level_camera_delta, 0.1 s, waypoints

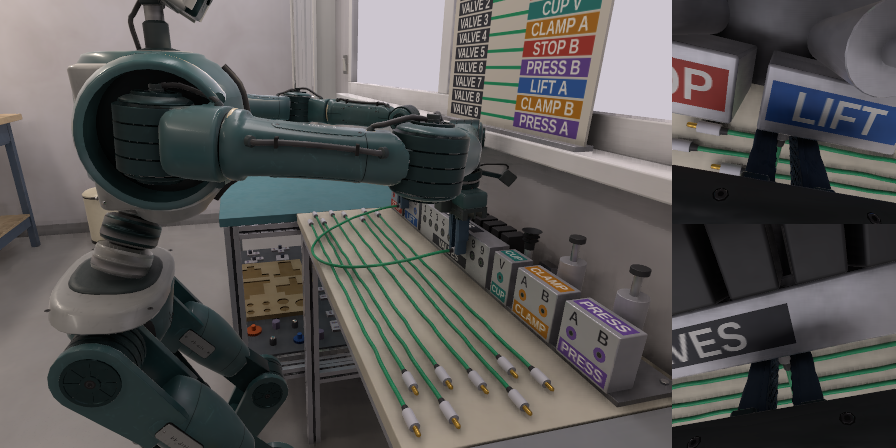R 235 325 770, 5 100 1, 22 0 -98, 12. L 171 325 1054, 3 100 0, 22 -1 -98, 12. Base. Camera 1184, 0 34 94, 100 0 0

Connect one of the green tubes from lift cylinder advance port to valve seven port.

R498500500500500501508 L498500500500499498508 B500500500
